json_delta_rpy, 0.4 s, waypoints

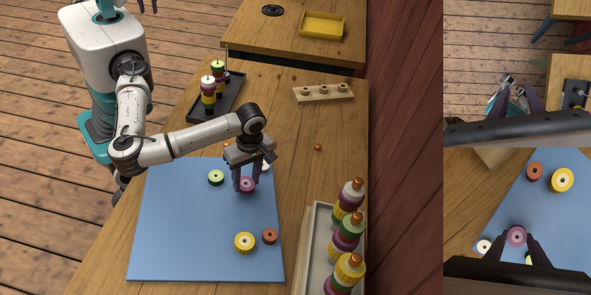R 196 -616 54, 1 0 -100, -99 12 -1, 52. L 283 193 239, 1 0 -100, 79 -62 1, 40. Base. Camera -195 -1095 870, 37 57 -73, 84 -54 0

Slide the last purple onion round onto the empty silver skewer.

{"right": {"position": {"x": 48.9, "y": 63.0, "z": 37.0}, "rotation": {"roll": 0.0, "pitch": 0.4, "yaw": 0.9}, "grip": 0.39}, "left": {"position": {"x": -0.3, "y": 0.9, "z": -0.1}, "rotation": {"roll": 0.1, "pitch": 0.1, "yaw": 0.0}}, "base": {"forward": -0.3, "left": 0.0, "turn_left": 0.0}}
